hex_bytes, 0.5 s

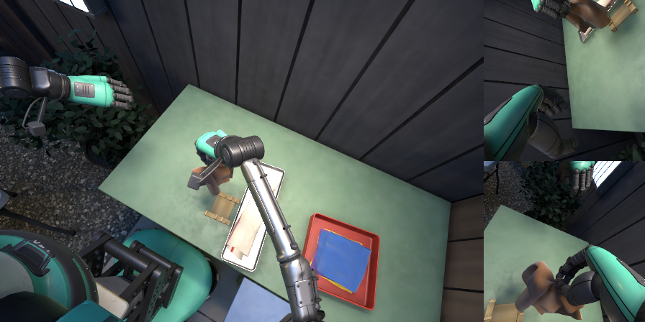R -58 559 263, 0 100 0, -65 0 76, 0, tips 15 41 123, 23 55 125, 6 54 125, -10 43 56, -22 41 51. L -345 531 430, -2 87 49, -100 -1 -2, 52, tips 15 -14 124, 21 -80 125, 4 -80 125, -13 -81 121, -27 -83 109. Base. Camera 1560, 5 90 43, 100 -5 0

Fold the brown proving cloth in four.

7B046B7E680F8099E3FFF800800800800800800800800800800800800800800800800800800800800800773800800800800800800800800800800800800800800800800800800
